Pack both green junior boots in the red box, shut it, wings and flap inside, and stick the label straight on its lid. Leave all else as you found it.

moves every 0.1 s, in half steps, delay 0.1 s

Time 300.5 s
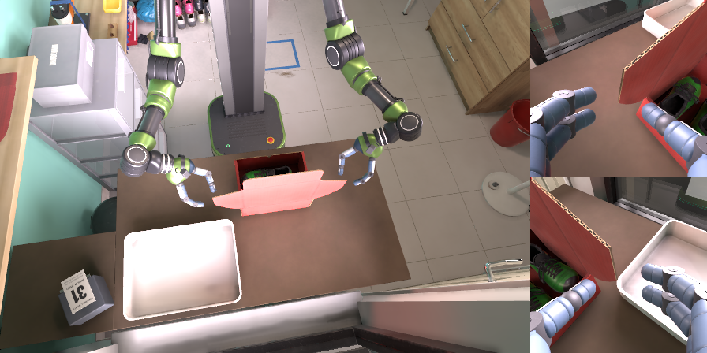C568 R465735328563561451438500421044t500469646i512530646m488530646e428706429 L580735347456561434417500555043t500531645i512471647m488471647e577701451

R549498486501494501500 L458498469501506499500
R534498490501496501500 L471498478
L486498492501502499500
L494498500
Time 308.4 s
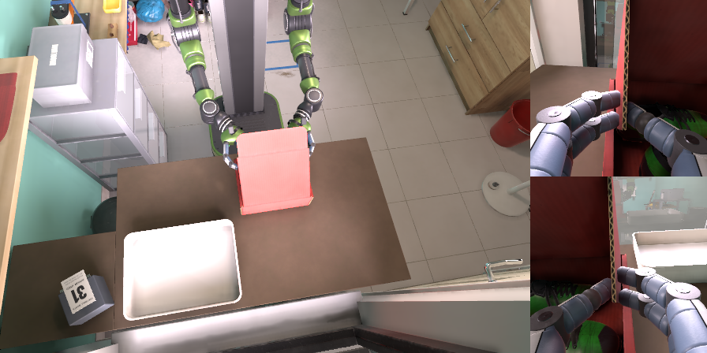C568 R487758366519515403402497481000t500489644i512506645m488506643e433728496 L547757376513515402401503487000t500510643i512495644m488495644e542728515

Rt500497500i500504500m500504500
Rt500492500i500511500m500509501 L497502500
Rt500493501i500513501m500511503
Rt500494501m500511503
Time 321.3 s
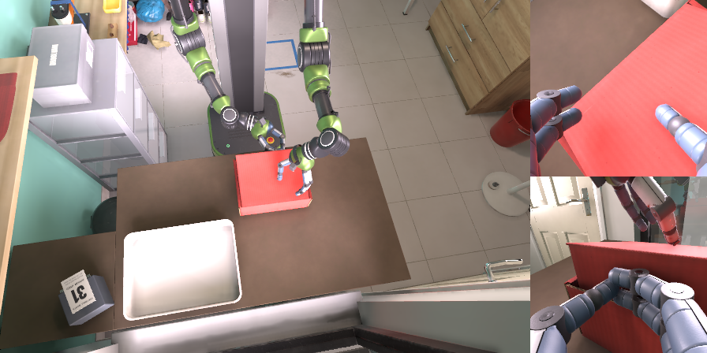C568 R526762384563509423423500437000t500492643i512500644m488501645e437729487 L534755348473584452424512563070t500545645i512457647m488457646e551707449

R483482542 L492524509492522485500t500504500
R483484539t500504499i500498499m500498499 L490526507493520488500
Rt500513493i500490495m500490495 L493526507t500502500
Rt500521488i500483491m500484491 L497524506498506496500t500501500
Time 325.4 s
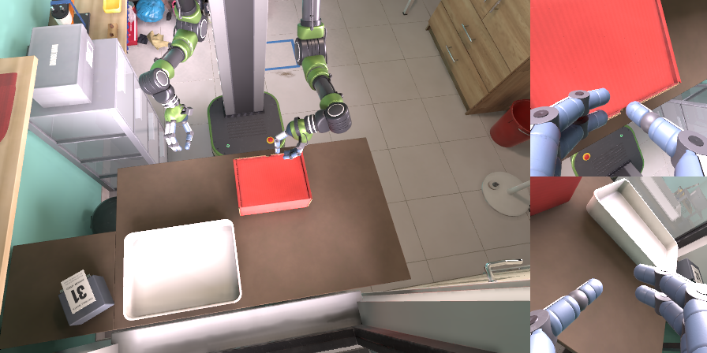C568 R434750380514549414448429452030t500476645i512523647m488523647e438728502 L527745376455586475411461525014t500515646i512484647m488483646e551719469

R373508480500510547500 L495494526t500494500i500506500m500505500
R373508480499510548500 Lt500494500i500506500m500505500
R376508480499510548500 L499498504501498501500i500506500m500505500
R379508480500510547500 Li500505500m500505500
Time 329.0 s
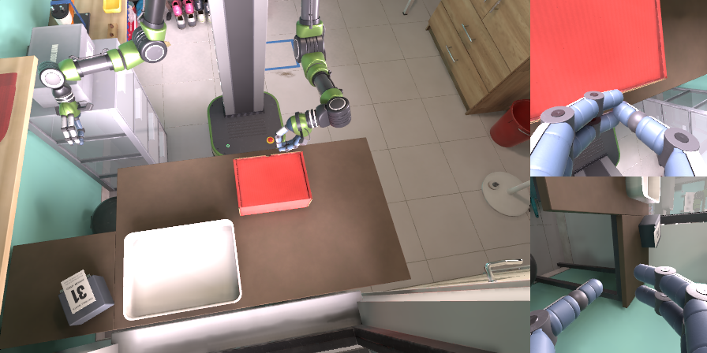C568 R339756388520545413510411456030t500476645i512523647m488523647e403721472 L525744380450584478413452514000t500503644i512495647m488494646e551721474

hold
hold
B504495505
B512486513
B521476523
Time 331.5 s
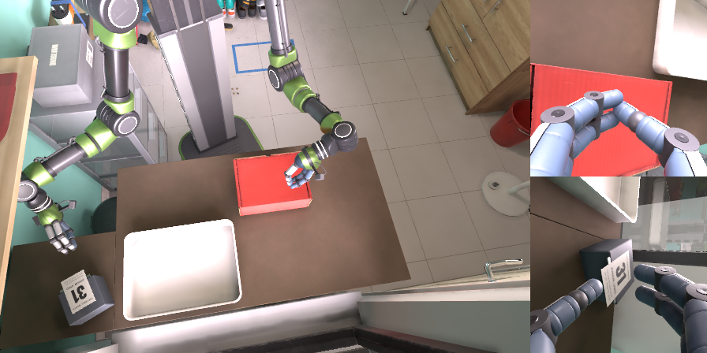C568 R355757292547545424523411461030t500476645i512523647m488523647e389721393 L534744345460584463413452485000t500503644i512495647m488494646e528721442

hold
hold
hold
R491514489493500496500
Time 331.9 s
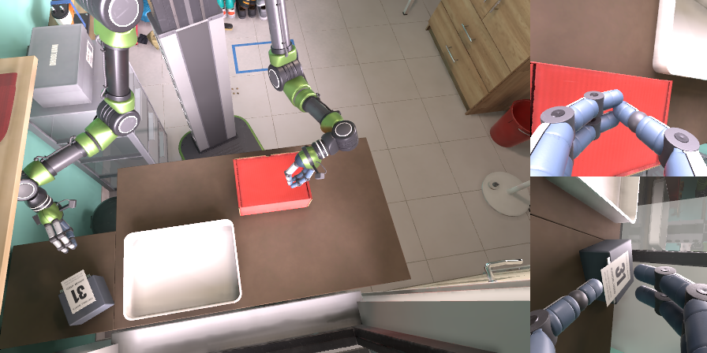C568 R355756293547545424523411461030t500476645i512523647m488523647e389721393 L534744345460584463413452485000t500503644i512495647m488494646e528721442

R482532475486500492500
R470552459478500488500
R466566449474498484500
R468566443474498484500
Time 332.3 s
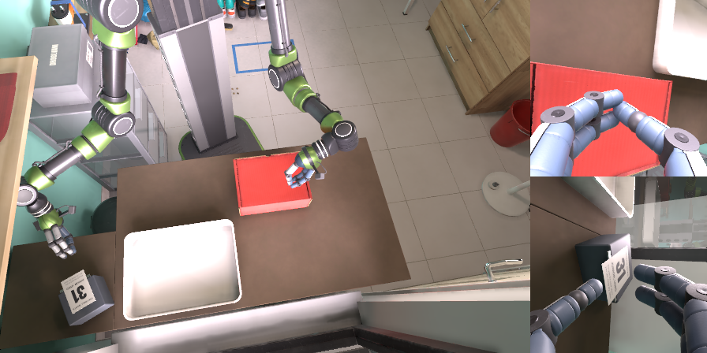C568 R352762287550536421519407469030t500476645i512523647m488523647e386720391 L534744345460584463413452485000t500503644i512495647m488494646e528721442

R476558444477500487500
R491540451484502493500
R504524457490502496500
R516510463
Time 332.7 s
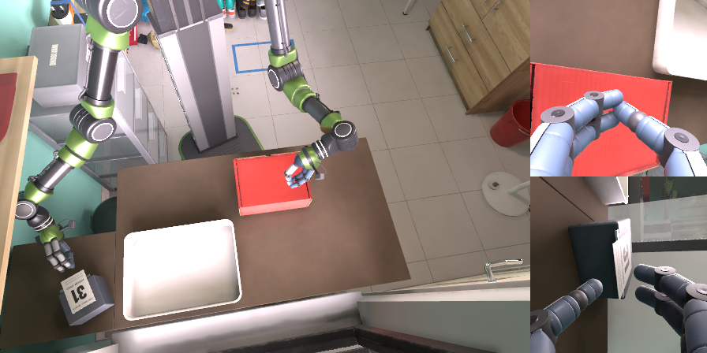C568 R348772278553522418512402481030t500476645i512523647m488523647e376712381 L534744345460584463413452485000t500503644i512495647m488494646e528721442

R520504464
R521502465
R522502468
R515498478
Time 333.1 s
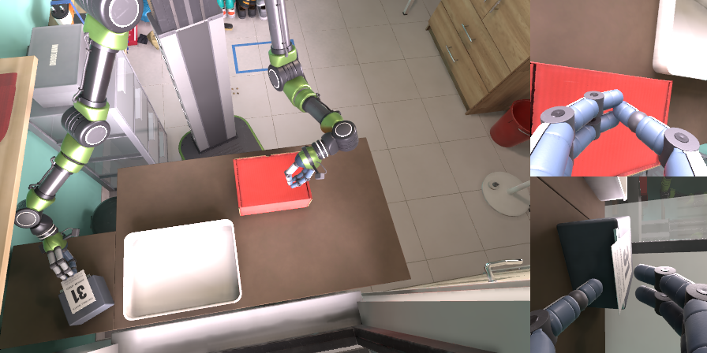C568 R351773271552520417511402483030t500476645i512523647m488523647e374707375 L534744345460584463413452485000t500503644i512495647m488494646e528721442

hold
R503496500
hold
hold
hold
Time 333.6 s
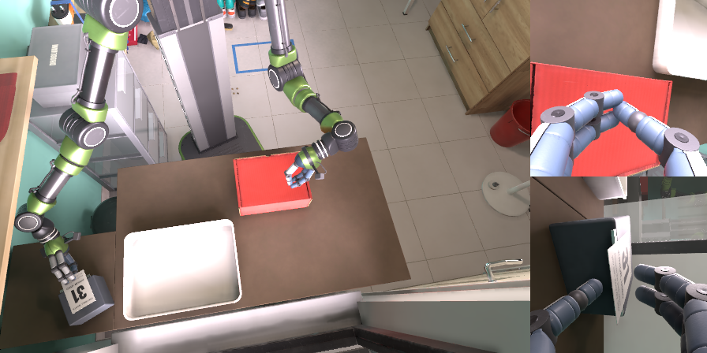C568 R353773269552521417511402483030t500476645i512523647m488523647e374706372 L534744345460584463413452485000t500503644i512495647m488494646e528722442

Rt500504500i500495500m500495500
Rt500505500i500494500m500494500
Ri500494500m500494500
Rt500505500i500494499m500494499
Rt500505500i500494499m500494499
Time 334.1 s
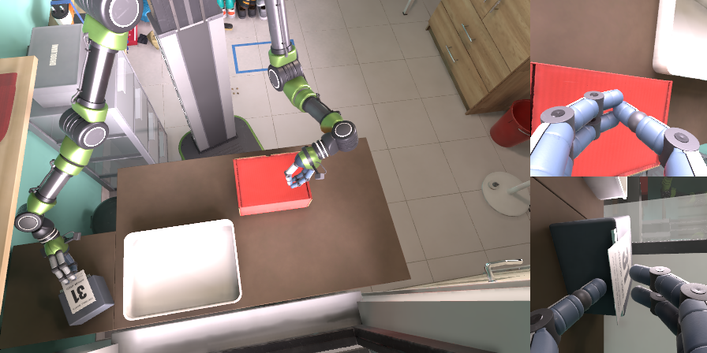C568 R353773269552521417511402482021t500480645i512518647m488518647e374706372 L534744345460584463413452485000t500503644i512495647m488494646e528722442

Rt500505500i500494500m500495500
Rt500505500i500495500m500496500
Rt500505500i500495500m500496500
Rt500505500i500495500m500495500
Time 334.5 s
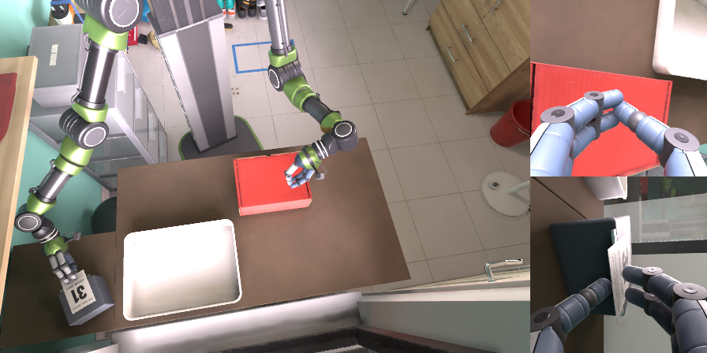C568 R353773269552521417511402482009t500486645i512511647m488512647e374706372 L534744345460584463413452485000t500503644i512495647m488494646e528722442

Rt500505500i500495500m500495500
Rt500505500i500495500m500495500
Rt500501500i500499500m500499500
Rt500503498i500497498m500498498
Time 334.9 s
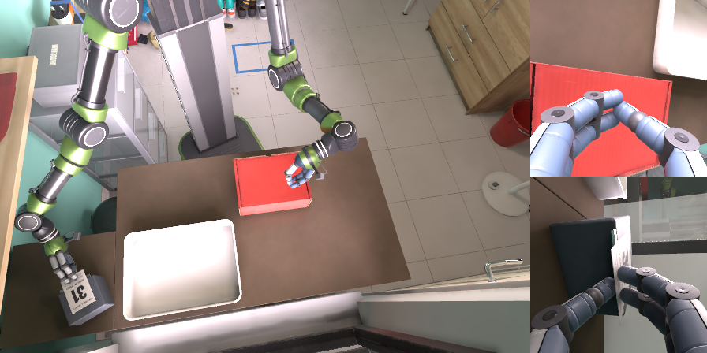C568 R352773269552521417511402482000t500491646i512507647m488507647e374706372 L534744345460584463413452485000t500503644i512495647m488494646e528721442

Rt500505497i500496497m500497498
Ri500496498
Rt500505498i500495498m500496499
hold
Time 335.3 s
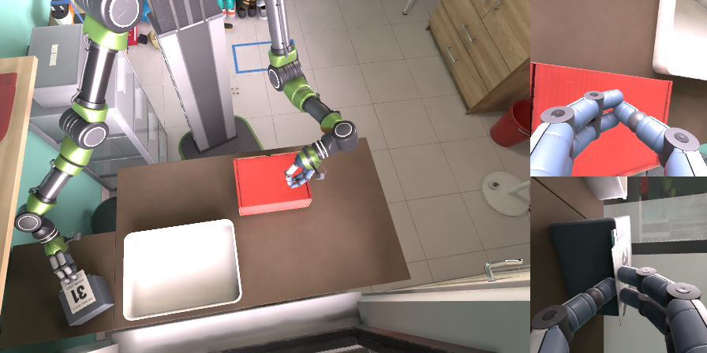C568 R353773269552521417511402482000t500492645i512507646m488507646e374705372 L534744345460584463413452485000t500503644i512495647m488494646e528721442

hold
hold
hold
hold
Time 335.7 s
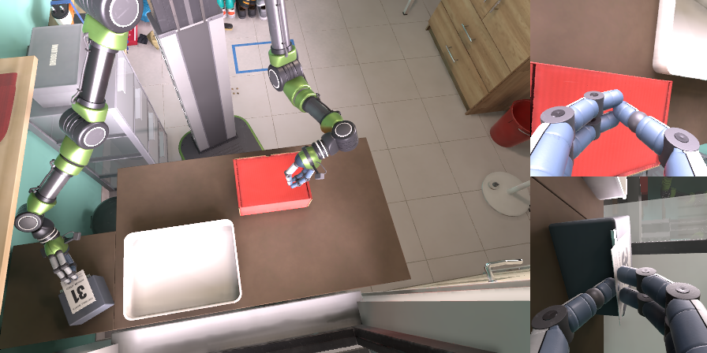C568 R353773269552521417511402483000t500492645i512507646m488507646e374705372 L534744345460584463413452485000t500503644i512495647m488494646e528722442

R500496506
hold
hold
hold
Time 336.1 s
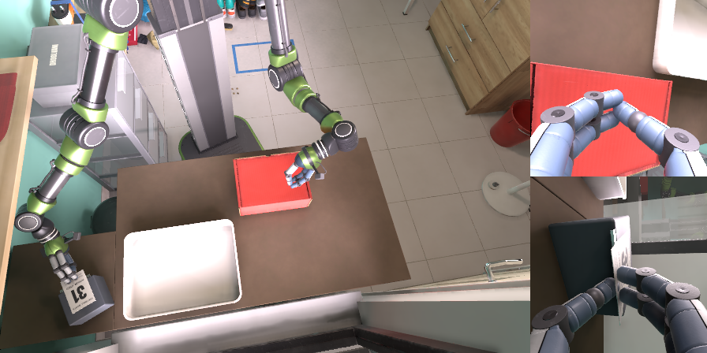C568 R353773269552521417511402483000t500492645i512506646m488507646e374706373 L534744345460584463413452485000t500503644i512495647m488494646e528722442

R499486504
R499474504
R499456507
R498442511
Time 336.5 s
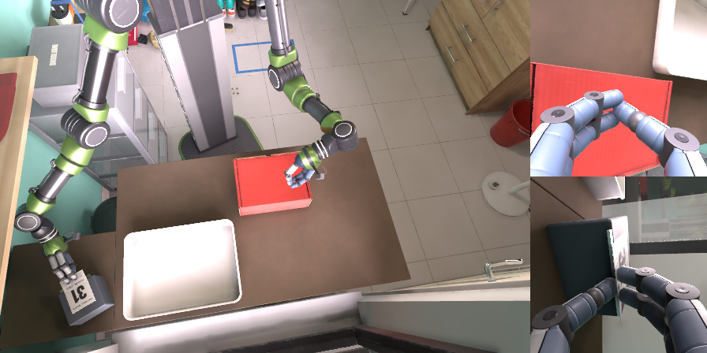C568 R353772269552521417511402482000t500492645i512506646m488506646e375707373 L534744345460584463413452485000t500503644i512495647m488494646e528722442

R495428514500502500500
R495420514
R499416516500502500500
R509418520501502501500
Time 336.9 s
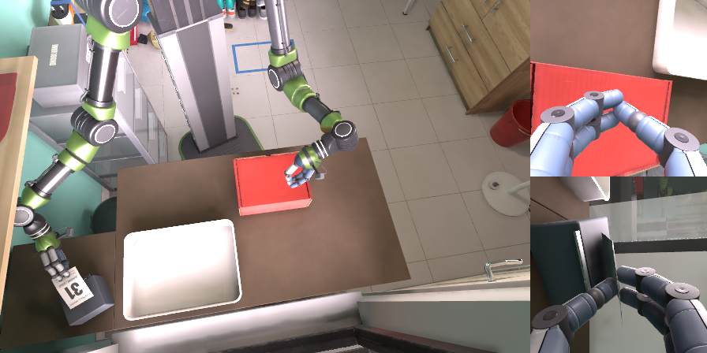C568 R351761271551521417511402482000t500492645i512506646m488507646e378712379 L534744345460584463413452485000t500503644i512495647m488494646e528722442

R542432528503504500500
R576446539503506500500
R606462545503508500500
R622470548501508501500
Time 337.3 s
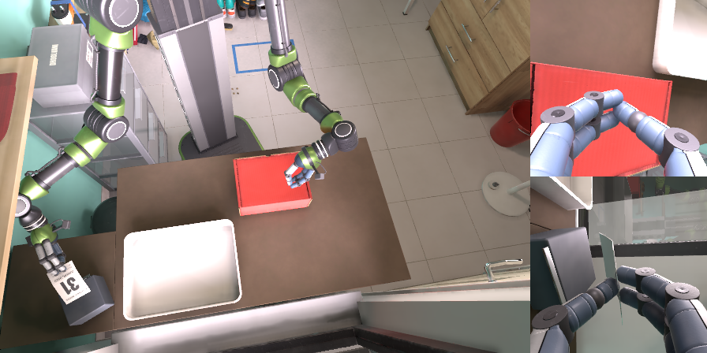C568 R357749274549523416511403480000t500492645i512506646m488507646e385717386 L534744345460584463413452485000t500503644i512495647m488494646e528721442

R629476550501508501500
R629478550503508500500
R626482552504508501500
R625484554504506501500
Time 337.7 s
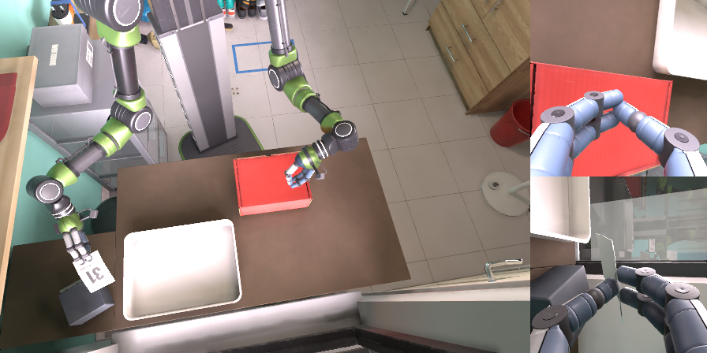C568 R378745282544526414511403477000t500492645i512506646m488507646e400725399 L534744345460584463413452485000t500503644i512495647m488494646e528721442

R625488557504506501500
R626488558503506500500
R625492560503508500500
R624494561501508501500
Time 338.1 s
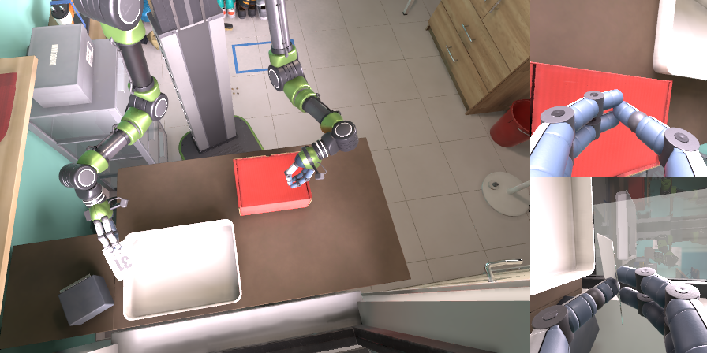C568 R399743291540529413511404473000t500492645i512506646m488507646e410728413 L534744345460584463413452485000t500503644i512495647m488494646e528721442

R622496562501506501500
R622496562504506501500
R622498562504506501500
R622498562504506501500
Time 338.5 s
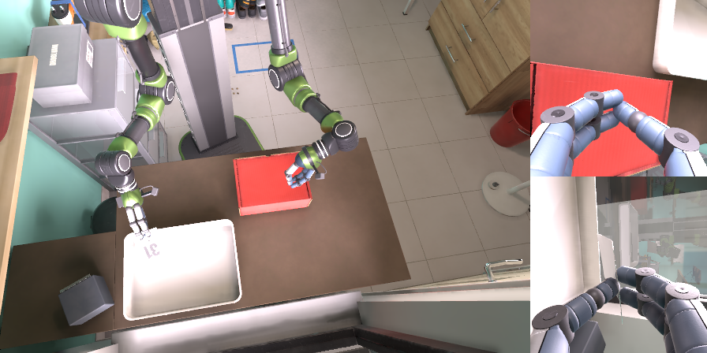C568 R420742301535531412511405471000t500492645i512506646m488507646e414728429 L534744346460584463413452485000t500503644i512495647m488494646e528721442

R621498564503506500500i500496499m500496498
R620498565503506500500
R618498567503506500500
R618498567503506500500
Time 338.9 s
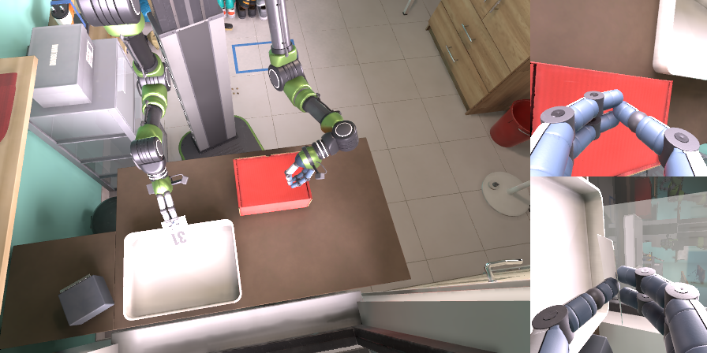C568 R441742312531534411510406468000t500492645i512506647m488506646e410727438 L534744346460584463414452485000t500503644i512495647m488494646e528721442

R618498570504506501500
R617498571504506501500
R614498574504506501500
R613498576504506501500
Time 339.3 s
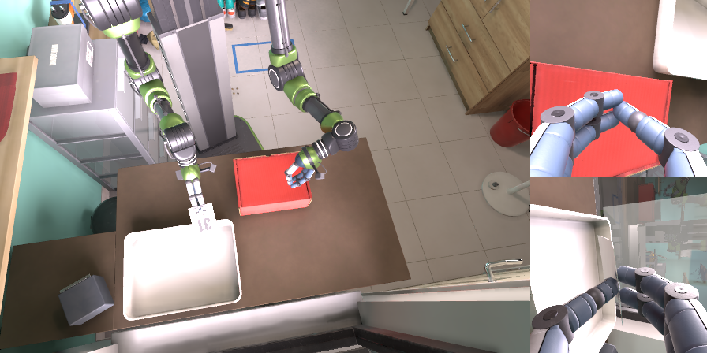C568 R461742323526536410510407466000t500492645i512506647m488506646e402726437 L534744346460584463413452485000t500503644i512495647m488494646e528721442

R612498580504506501500
R610498581503506500500
R609500583504506501500
R607498584504506501500
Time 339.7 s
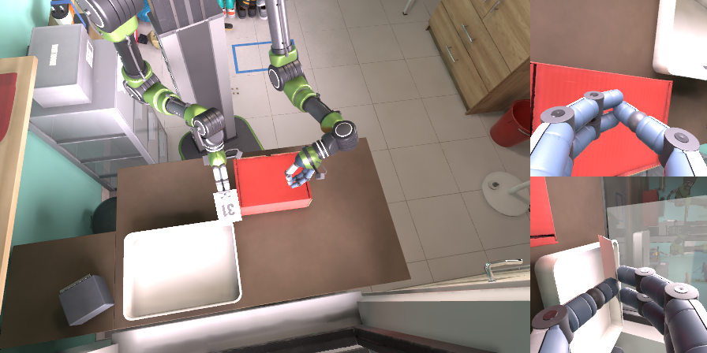C568 R480742336522538410509407463000t500492645i512506647m488506646e402728428 L534744345460584463413452485000t500503644i512495647m488494646e528721442

R609498586504506501500
R609498586506506500500
R606498586506506500500
R602498582504506501500
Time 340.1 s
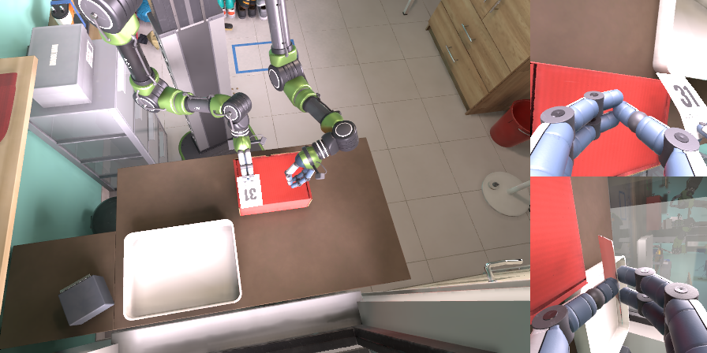C568 R499742350518540410508408461000t500492645i512506647m488506646e412729421 L534744345460584463413452485000t500503644i512495647m488494646e528721442

R587498571504506501500
R567498554
R539500534
hold
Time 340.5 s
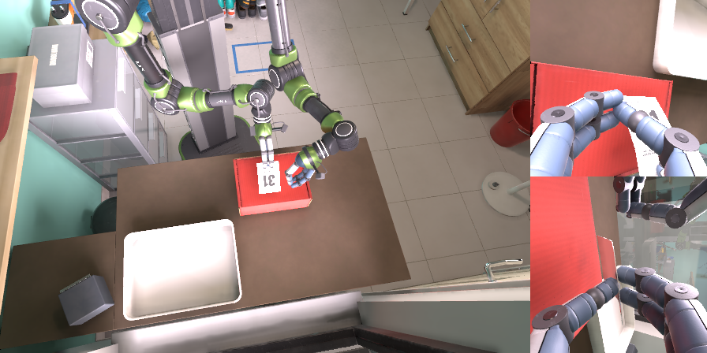C568 R515742362514542410507409459000t500492645i512506647m488506646e426728418 L534744346460584463414452485000t500503644i512495647m488494646e528721442

R503498506
hold
hold
hold
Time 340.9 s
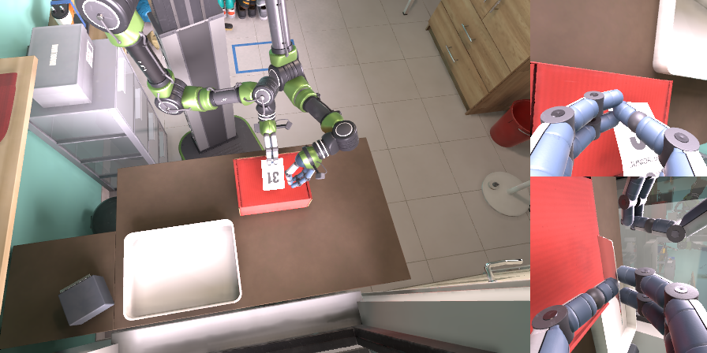C568 R517742364514542410507409458000t500492645i512506647m488506646e428727418 L534744346460584463414452485000t500503644i512495647m488494646e528721442

hold
hold
R496500499
R496502499
hold
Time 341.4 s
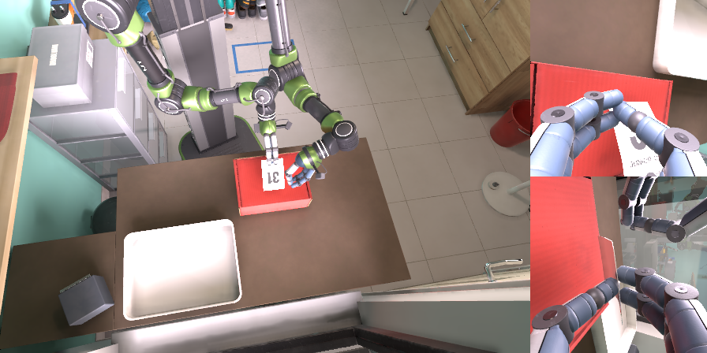C568 R517742364514542411507409458000t500492645i512506647m488506646e428727418 L534744346460584463414452485000t500503644i512495647m488494646e528721442

R497500500
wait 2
R499516501
R499534501
R497548506506498500500
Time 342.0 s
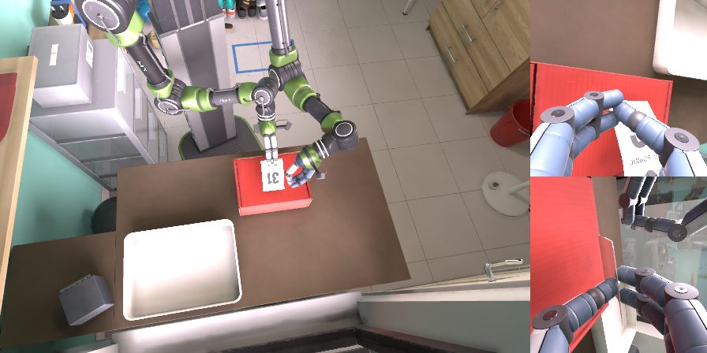C568 R517743364514542411507409458000t500492645i512506647m488506646e428727418 L534744346460584463414452485000t500503644i512495647m488494646e528721442

R495550511513498501500
R495544514517498502500
R495536517519500504500
R495532517519500504500
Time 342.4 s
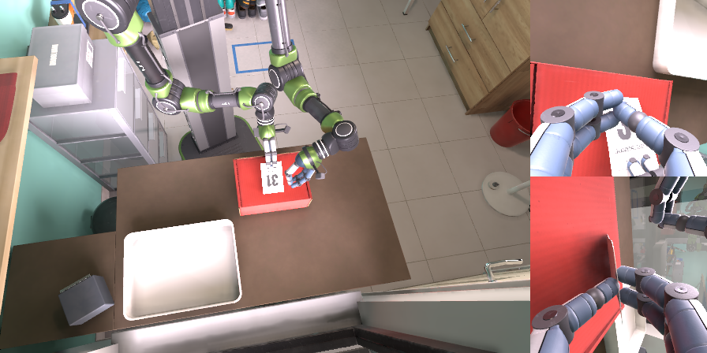C568 R516751365515547413508412454000t500492645i512506647m488506646e426728418 L534744346460584463414452485000t500503644i512495647m488494646e528721442

R496530516517500502500
R496528513519500504500
R498526511519500504500
R497516509514500502500
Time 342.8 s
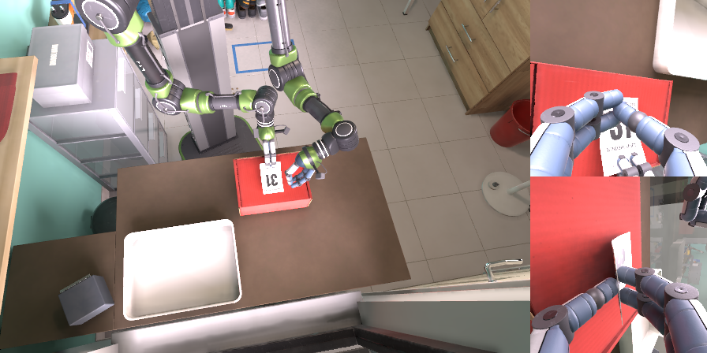C568 R516757368514556418510417445000t500492645i512506647m488506646e426728418 L534744346460584463414452485000t500503644i512495647m488494646e528721442

hold
hold
R499500501
hold
